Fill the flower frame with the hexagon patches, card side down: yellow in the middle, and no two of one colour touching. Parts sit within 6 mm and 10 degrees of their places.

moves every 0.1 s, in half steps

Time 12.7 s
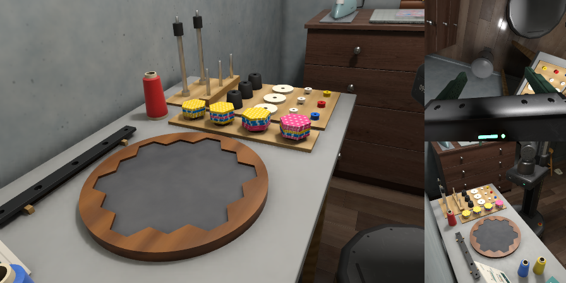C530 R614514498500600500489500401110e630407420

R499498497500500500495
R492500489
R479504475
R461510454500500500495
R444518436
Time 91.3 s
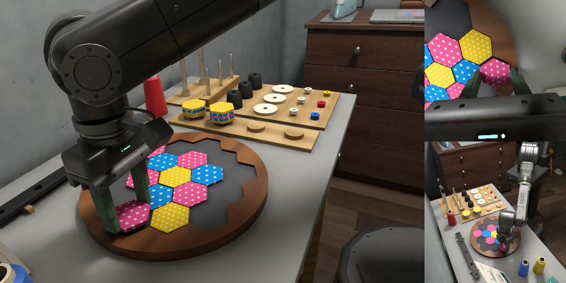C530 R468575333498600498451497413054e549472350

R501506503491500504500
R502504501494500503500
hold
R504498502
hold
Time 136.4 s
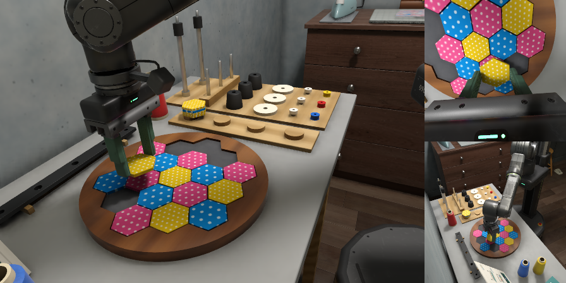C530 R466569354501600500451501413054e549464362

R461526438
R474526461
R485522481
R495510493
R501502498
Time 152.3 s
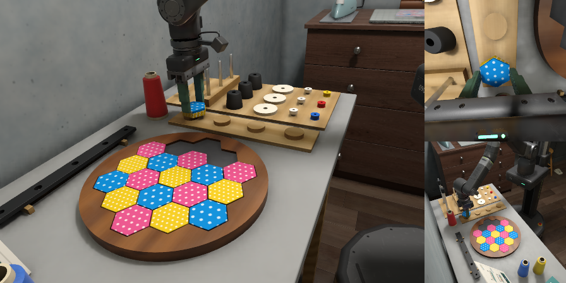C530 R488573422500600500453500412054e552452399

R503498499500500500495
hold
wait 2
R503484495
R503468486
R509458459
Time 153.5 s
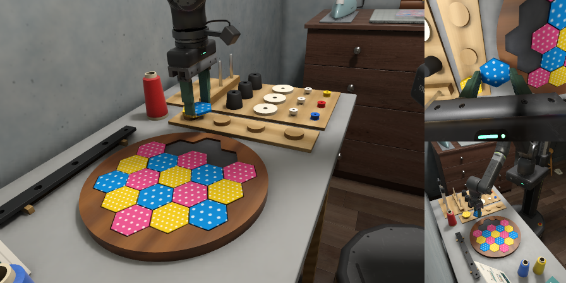C530 R493565398500600500452500412054e559442385

R518526416
R515534435
R510534460498502499500
R505528482
R502516496
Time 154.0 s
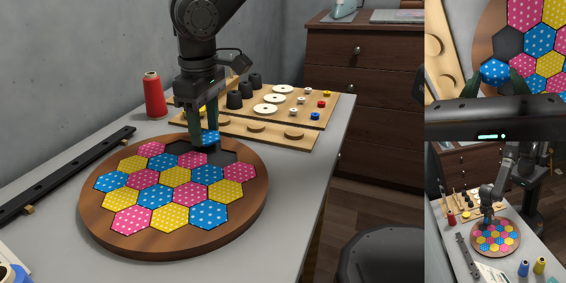C530 R495573383501600500451500413054e557446376

R503504499
hold
hold
R501502503
R501504503
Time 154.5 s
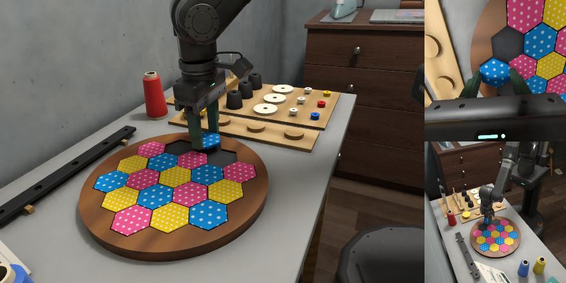C530 R496574382501600500451500413054e556446376

R501504503
R502500501
hold
hold
hold
R502502501
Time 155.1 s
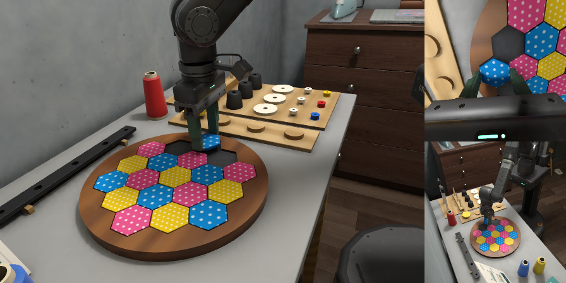C530 R495575383501600500451500413054e556447376

R502506501
R502508501
R502506501
hold
R502500501
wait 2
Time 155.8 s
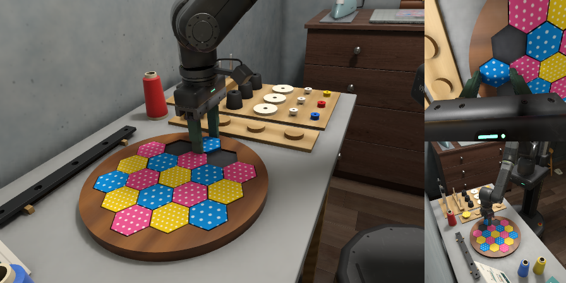C530 R495577383501600500451500413054e555448376

hold
R503498499502500501510
hold
hold
hold
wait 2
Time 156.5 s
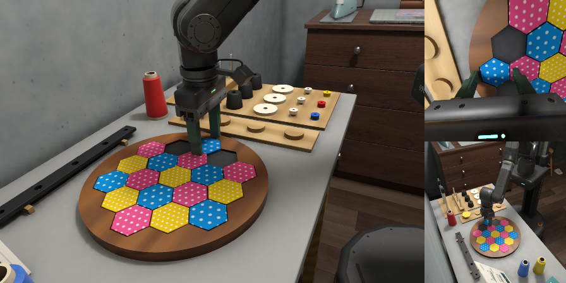C530 R496577383500600501451501413064e555448375

R500482504
R498462512
R495444534499502502500
R491440559
R486450584498504499500
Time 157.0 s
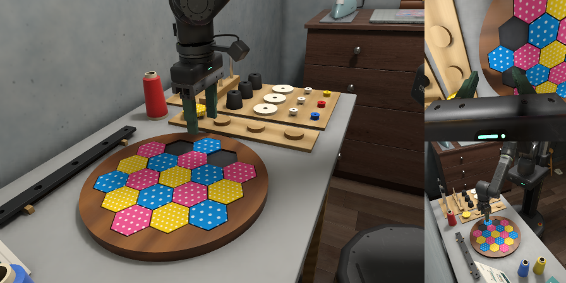C530 R494567389499600500450500413064e559442380

R483468598
R480488603500504500500
R482504600502504501500
R485520587502504501500
R488530573500504500500
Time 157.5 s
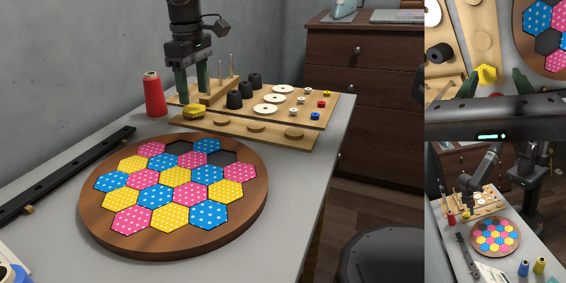C530 R489565416500600500447500415064e556445395

R493532546
R498528521
R499516506
hold
hold
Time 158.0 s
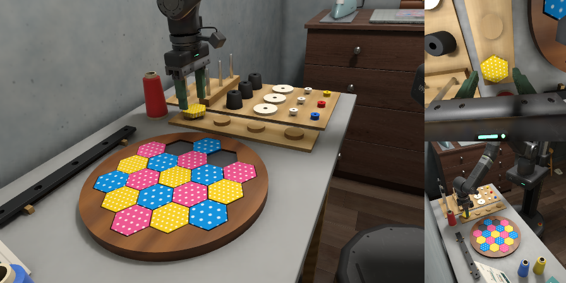C530 R488571422500600500446500416064e553450399

hold
R503506499500496500500
R503514499500494500500
R503516499500494500500
R503512499500498500495
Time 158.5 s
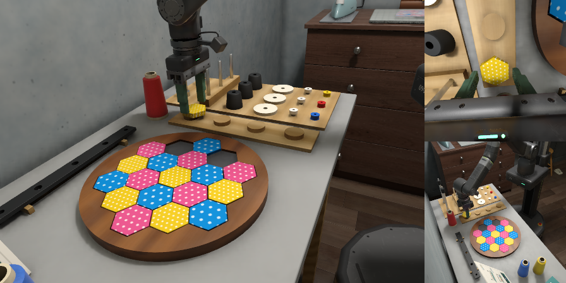C530 R488574422500600500449500414064e552452399

R503508499
R502504501
R502502501502500501495
hold
R503498499500500500495
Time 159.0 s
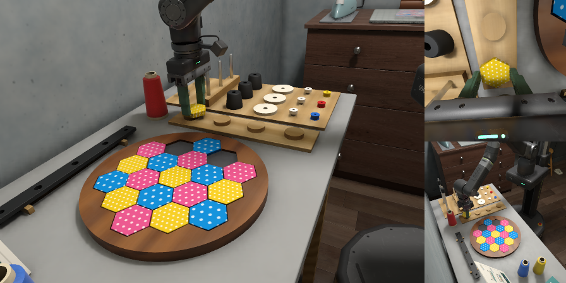C530 R488575422500600500449500414055e551453399

hold
hold
hold
R504482493500500500495
R506468481
R513460455
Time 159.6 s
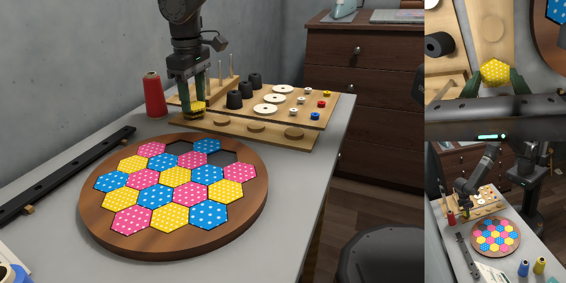C530 R488572421500600500449500414054e553450398

R522462430500498500500
R528470411
R530482403500498500500
R529494400
R531500401
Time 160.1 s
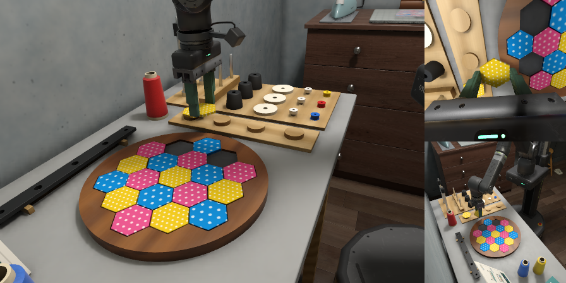C530 R495565397500600501450501413054e559441384

R531508401498498499500
R529516404
R527524417
R523528433
R515530456
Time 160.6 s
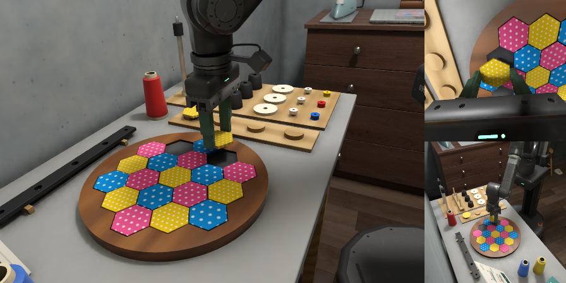C530 R502571373500600500451500413054e562441371

R508526477
R504514493
hold
hold
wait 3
R503498504
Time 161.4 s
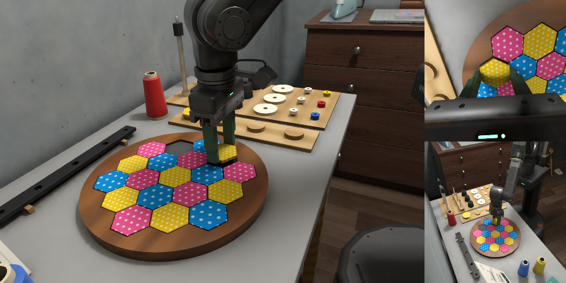C530 R503574370500600500451500413054e560443368

hold
hold
hold
R504504502500498496500
R506508501500498491500
R504508500500500491500
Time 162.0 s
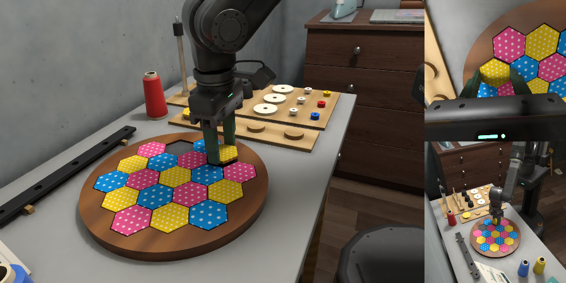C530 R503575371504600500452502412054e559444368

R502504501499500493500
hold
R499500502
R497500501
R497500501
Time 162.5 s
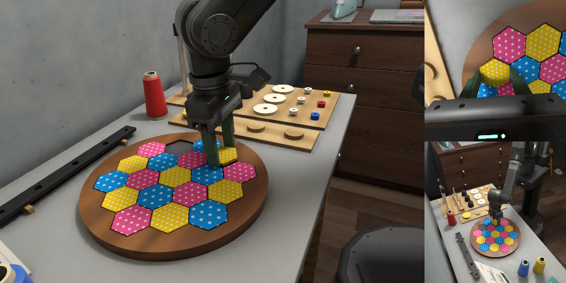C530 R503576371507600500452503412054e558446369

R499500502502500505500
R502500501501500512500
R502500501499500511500
R502500501499500506500
R502500501
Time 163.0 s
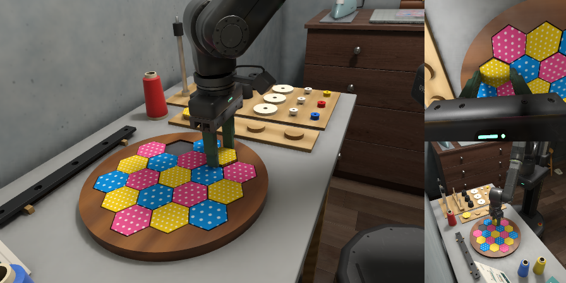C530 R503577371501600500452500412054e559445368

hold
hold
R502498501499500502510
hold
hold
hold
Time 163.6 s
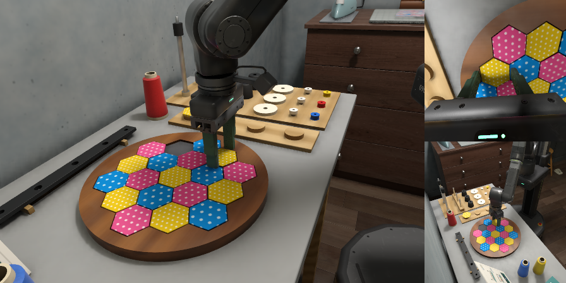C530 R503577371500600500452500412058e559445368

hold
hold
R501482507
R499464515
R491450541500502500500
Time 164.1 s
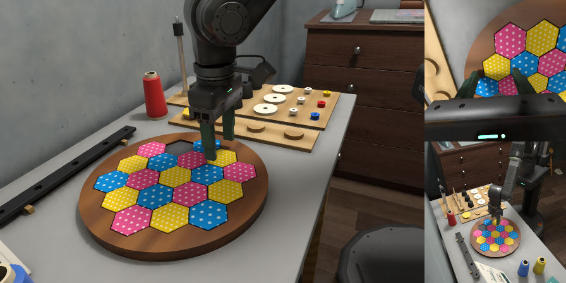C530 R502572373500600500452500413064e561442370

R483448566500504500500
R477458585500506500500
R475472596501508498500
R472484601500508500500
R472494603502508501500
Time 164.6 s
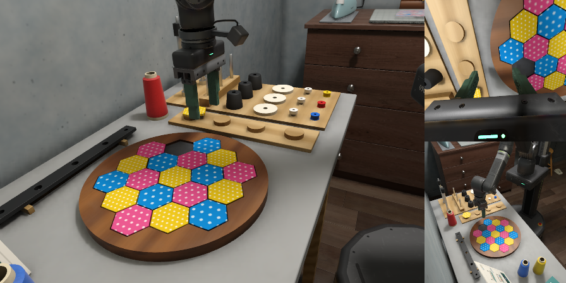C530 R495564397500600499446500416064e561440383

R474504602502510501500
R474512598500510500500
R477522588500506500500
R482530572502504501500
R489530546
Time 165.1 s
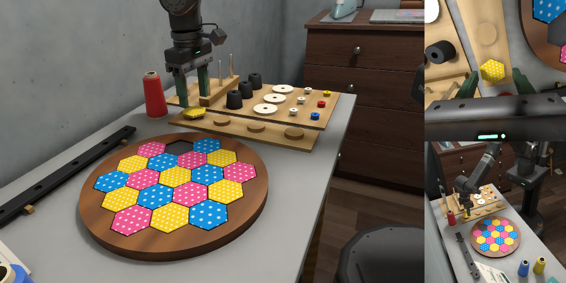C530 R488569421500600500441500420064e554448397

R494524524
R498514508
hold
hold
R503498499
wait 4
R502506496500498500500
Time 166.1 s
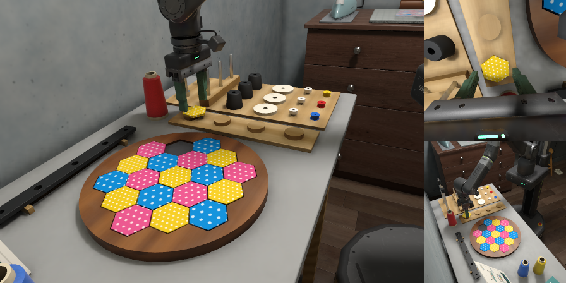C530 R488572422500600500441500419064e553451399

R502514496500494500500
R503516499500494500500
R502512501500496500495
R503508499
R501504498
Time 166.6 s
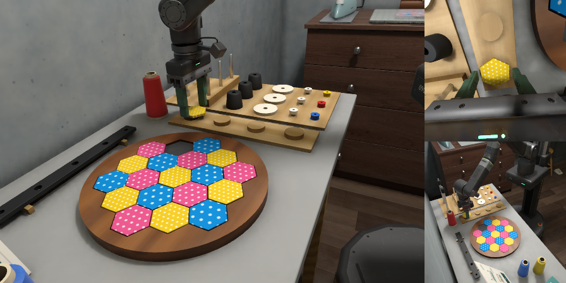C530 R488576422500600500444500417060e551453399

R503502499500500500495
hold
R502500501500502500495
hold
R502500501500500500495
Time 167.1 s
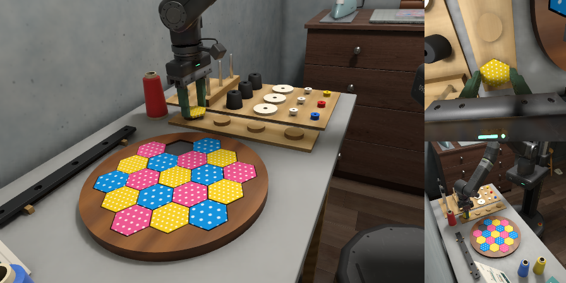C530 R488576422500600500443500418054e551453399

hold
hold
R500484496
R499466486
R497454460500498500500
R492454434500496500500
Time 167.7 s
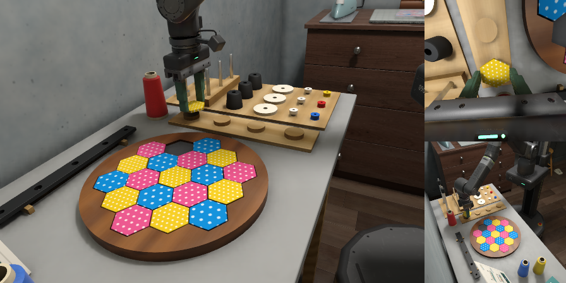C530 R487571418500600500444500417054e553450397

R488464414500494500500
R487480402500492500500
R486496399500492500500
R487508402500492500500
R489522415497494501500
